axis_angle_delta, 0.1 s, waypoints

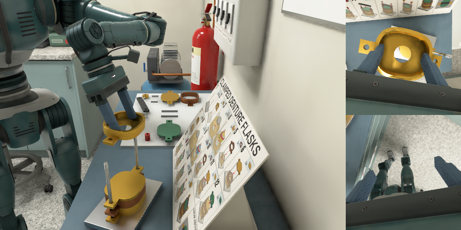R 378 -176 1225, 0 0 -100, 0 -100 0, 110. L 518 137 1054, 32 18 -93, 51 -86 1, 70. Base. Camera 1038 -150 1347, -69 58 -43, 65 76 0

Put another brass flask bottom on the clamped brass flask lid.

right position: -0.1 0.0 -0.1; rotation: 1.00 0.04 0.02 0.1
left position: 3.8 -3.2 -0.7; rotation: -0.04 -0.49 -0.87 0.9; gripper: 8.2
base: 0.0 0.0 0.0
